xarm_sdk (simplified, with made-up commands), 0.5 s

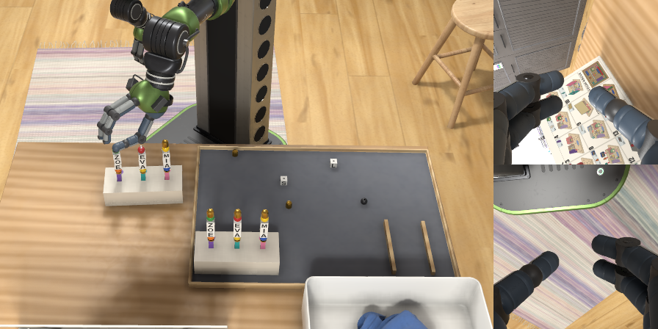R 73 -199 641, 0 -1 -100, 100 0 0, 27, tips 0 -23 145, 12 22 147, -12 22 147. L 685 342 1072, 87 -13 -47, -41 33 -85, 21, tips 0 20 146, 12 -18 147, -12 -18 147. Base. Camera 1330 1181 2102, -54 -42 -73, -63 78 2
right.set_servo_cartesian([73.4, -198.7, 640.6, 179.9, 0.3, 90.2])
right.set_gripper_position(184)
right.move_thumb(0.0, -22.9, 145.5)
right.move_index(11.5, 21.6, 146.7)
right.move_middle(-11.5, 21.6, 146.7)
left.set_servo_cartesian([685.2, 341.6, 1071.7, -118.8, 13.8, -106.2])
left.set_gripper_position(140)
left.move_thumb(0.0, 19.7, 146.0)
left.move_index(11.5, -18.3, 147.0)
left.move_middle(-11.5, -18.0, 146.5)
base.move(0.0, 0.0, 0.0)

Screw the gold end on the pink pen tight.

right.set_servo_cartesian([73.3, -198.6, 640.7, 179.9, 0.3, 90.2])
right.set_gripper_position(183)
right.move_thumb(0.0, -23.1, 145.6)
right.move_index(11.5, 21.2, 147.1)
right.move_middle(-11.5, 21.2, 147.1)
left.set_servo_cartesian([689.2, 367.0, 1076.5, -115.2, 0.5, -87.0])
left.set_gripper_position(141)
left.move_thumb(0.0, 20.3, 145.5)
left.move_index(11.5, -18.4, 147.2)
left.move_middle(-11.5, -17.8, 146.5)
base.move(0.0, 0.1, 0.0)
